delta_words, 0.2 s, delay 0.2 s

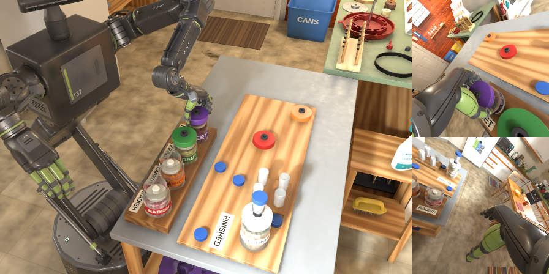R -367 710 631, 0 100 0, 83 0 -56, 96, tips 15 -12 123, 21 106 124, 4 106 125, -13 107 122, -28 104 102. L -28 855 1036, 2 100 0, -75 1 -67, 71, tips 16 -5 124, 21 -90 126, 4 -93 125, -12 -90 121, -27 -89 109. Base. Camera 991, 0 68 74, 100 0 0

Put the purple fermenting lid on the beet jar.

R right 0 L left 7 down 2 near 2 cw 37 close 15t499473498i499510500m501515499r501505500l500499500 B500500500
